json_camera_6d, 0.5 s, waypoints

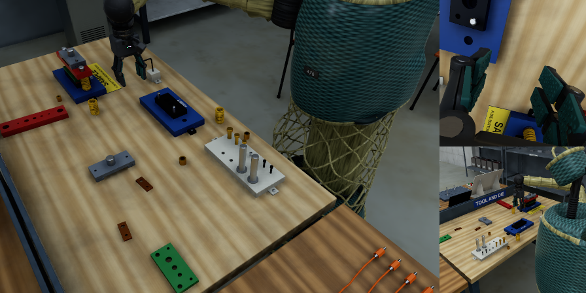R -297 -236 1263, -1 75 67, -80 39 -45, 62. Base. Camera 1632, 1 -74 -67
{"arm": {"position": [-0.297, -0.236, 1.263], "rotation": [0.594, 0.539, -0.597, -0.804, 0.392, -0.447], "gripper": 0.062}, "base": [0.000, 0.000, 0.000]}

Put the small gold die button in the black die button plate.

{"arm": {"position": [-0.484, -0.278, 1.264], "rotation": [0.578, 0.549, -0.603, -0.816, 0.379, -0.437], "gripper": 0.062}, "base": [0.000, 0.000, 0.000]}
